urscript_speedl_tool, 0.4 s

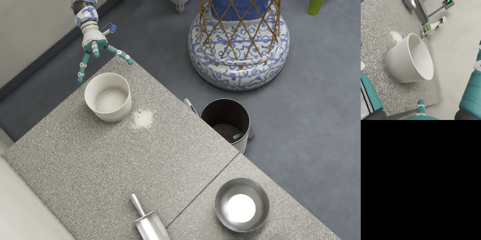R -357 1314 757, 33 19 -93, -79 -49 -38, 142, tips 0 -109 127, 95 55 129, -95 55 129. Camera 2299, -6 92 39, 100 7 0

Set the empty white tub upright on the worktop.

speedl(in_tool([0.083, 0.044, -0.130, 0.10, -0.18, -0.02]), a=5)
rq_move(0)
set_thumb([0.000, 0.000, 0.000])
set_index([0.000, 0.000, 0.000])
set_middle([0.000, 0.000, 0.000])
